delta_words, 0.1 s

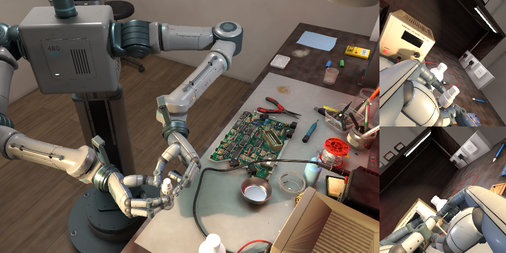R -55 575 446, 100 2 5, 5 2 -100, 25, tips 15 26 122, 23 67 122, 6 65 123, -8 29 64, -17 31 57. L -46 551 449, -48 27 -84, -87 -5 49, 14, tips 15 -24 121, 15 -70 123, 6 -36 87, -8 -31 78, -18 -33 70. Camera 694, 0 65 76, 100 0 0

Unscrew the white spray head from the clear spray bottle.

R right 0 close 15t501515496i499494499m500491497r499501499l501500501 L right 0 close 1t500500500i500500500m500500499r500501499l500500501
